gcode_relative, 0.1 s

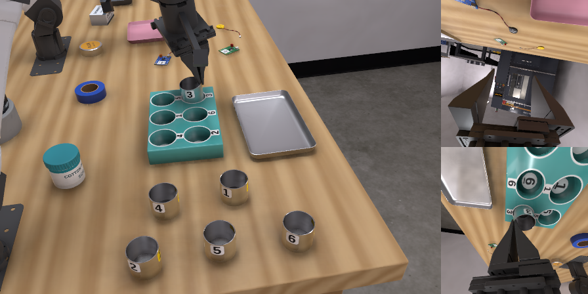R 383 -12 66, 10 19 -98, -96 -25 -15, 2. L 352 300 109, 83 -20 -51, 22 98 -2, 75. Camera 330 -669 439, 10 77 -63, 99 -16 -4

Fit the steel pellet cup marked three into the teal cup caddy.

T1 G91 G1 X1.3 Y1.5 Z-5.0 A-1.4 B1.4 C0.0 S0.0
T2 G91 G1 X0.0 Y0.1 Z0.0
